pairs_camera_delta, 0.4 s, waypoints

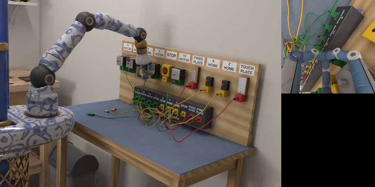R 30 -85 2005, 14 91 38, 77 -34 54, 1, tips 0 -12 133, 7 -3 134, -7 -2 133. Base. Camera 582, 7 -97 -23

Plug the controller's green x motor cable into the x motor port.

position x=+5 y=-6 z=-1 rotation rx=+3.2 ry=-9.5 rz=-5.0 grip=-1 thumb thumb_x=+0 thumb_y=+5 thumb_z=-4 index index_x=-14 index_y=-2 index_z=-9 middle middle_x=+14 middle_y=-2 middle_z=-8 | base forward=+0 left=+0 turn_left=+0.0
